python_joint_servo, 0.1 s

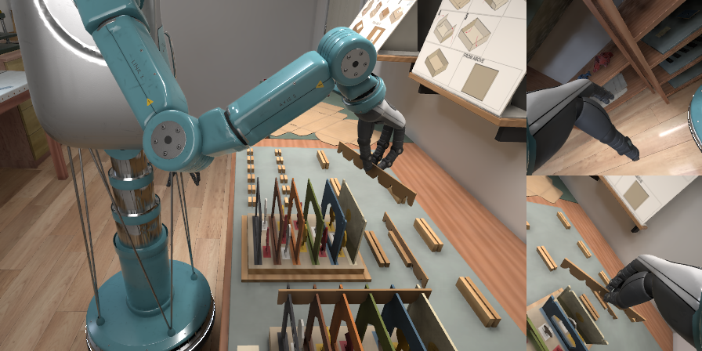R joints 25 39 13 98 45 -89 -12, 496 -450 1044, 2 0 -100, 99 13 2, 1, tips 15 39 125, 21 53 126, 4 55 125. L joints -9 36 -64 62 -75 -32 138, 144 310 581, -1 0 -100, -100 0 1, 96, tips 15 12 123, 21 -106 124, 4 -106 125. Torso joints 398. Base. Camera 157 -939 1317, 22 84 -49, 97 -23 5
right.servo_j([0.445, 0.675, 0.230, 1.704, 0.783, -1.548, -0.205])
right.gripper.move(0.001)
right.move_thumb(0.015, 0.039, 0.125)
right.move_index(0.021, 0.053, 0.126)
right.move_middle(0.004, 0.055, 0.125)
left.servo_j([-0.158, 0.636, -1.118, 1.075, -1.304, -0.556, 2.408])
left.gripper.move(0.096)
left.move_thumb(0.015, 0.012, 0.123)
left.move_index(0.021, -0.106, 0.124)
left.move_middle(0.004, -0.106, 0.125)
torso.move(0.398)
base.move(0.000, 0.000, 0.000)

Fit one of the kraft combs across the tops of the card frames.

right.servo_j([0.425, 0.701, 0.255, 1.709, 0.918, -1.573, -0.342])
right.gripper.move(0.000)
right.move_thumb(0.016, 0.041, 0.124)
right.move_index(0.021, 0.052, 0.125)
